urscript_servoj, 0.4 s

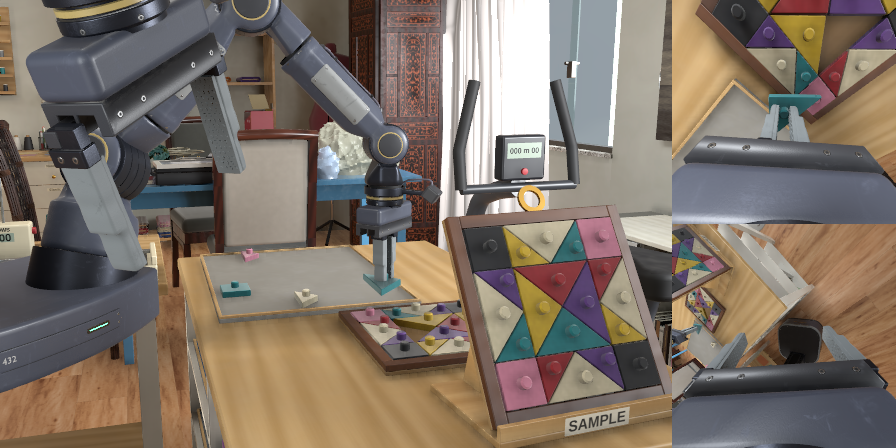R joints 6 43 9 42 -3 96 -3, 603 -236 1125, 0 39 -92, 4 -92 -39, 110. L joints 17 34 -27 92 -1 45 -43, 413 486 881, 0 0 -100, -10 -100 0, 14. Torso joints 531. Base. Camera 919 -591 1197, -48 86 -19, 87 49 -1
servoj([0.1104, 0.7523, 0.1502, 0.7270, -0.0539, 1.6671, -0.0471]) # right
rq_move(0) # right
servoj([0.2972, 0.5868, -0.4799, 1.6056, -0.0238, 0.7784, -0.7570]) # left
rq_move(222) # left
set_torso([0.531])
set_base([0.000, 0.000, 0.0000])

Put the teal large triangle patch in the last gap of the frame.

servoj([0.1107, 0.7515, 0.1504, 0.7279, -0.0535, 1.6672, -0.0472]) # right
servoj([0.1386, 0.7168, -0.4625, 1.4805, -0.0191, 0.8341, -0.5577]) # left
rq_move(227) # left
set_base([0.000, 0.000, -0.0005])
